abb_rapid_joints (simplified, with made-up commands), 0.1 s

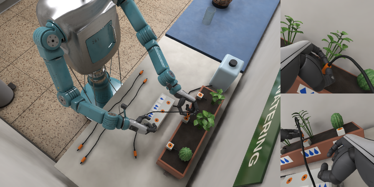R joints 28 18 -8 85 61 -45 31, 612 -161 944, 22 87 -45, 97 -25 0, 11, tips 18 29 107, 18 66 108, 7 44 74. L joints 63 -9 -45 40 -15 -30 125, 748 -58 1004, 56 -72 -41, -79 -61 0, 3, tips 17 -34 106, 20 -58 108, 6 -46 62. Torso joints 334. Base. Camera 773 -510 1914, -28 39 -88, 79 61 2
T_ROB_R: MoveAbsJ [27.6,18.4,-8.3,85.0,60.6,-45.1,31.3], v10, fine, tool0;
T_ROB_R: g_MoveTo 10.9;
T_ROB_R: Set_thumb [17.5,28.8,107.0];
T_ROB_R: Set_index [17.8,65.9,107.7];
T_ROB_R: Set_middle [6.6,43.5,73.7];
T_ROB_L: MoveAbsJ [63.2,-9.5,-44.9,40.2,-14.8,-29.9,125.1], v10, fine, tool0;
T_ROB_L: g_MoveTo 2.8;
T_ROB_L: Set_thumb [17.4,-33.8,106.1];
T_ROB_L: Set_index [19.8,-57.6,108.2];
T_ROB_L: Set_middle [6.3,-45.6,62.4];
Set_torso [333.8];
Set_base [0.0,0.0,0.0];

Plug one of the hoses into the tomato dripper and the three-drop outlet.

T_ROB_R: MoveAbsJ [29.1,23.3,-8.8,87.0,59.7,-49.8,30.7], v200, fine, tool0;
T_ROB_R: g_MoveTo 13.6;
T_ROB_R: Set_thumb [16.8,26.8,106.3];
T_ROB_R: Set_index [17.8,67.4,108.0];
T_ROB_R: Set_middle [6.6,43.7,74.5];
T_ROB_L: MoveAbsJ [63.2,-9.5,-44.9,40.2,-14.8,-29.8,125.1], v10, fine, tool0;
T_ROB_L: g_MoveTo 0.0;
T_ROB_L: Set_thumb [18.9,-41.1,102.8];
T_ROB_L: Set_index [20.7,-47.5,102.0];
T_ROB_L: Set_middle [6.3,-45.6,61.6];
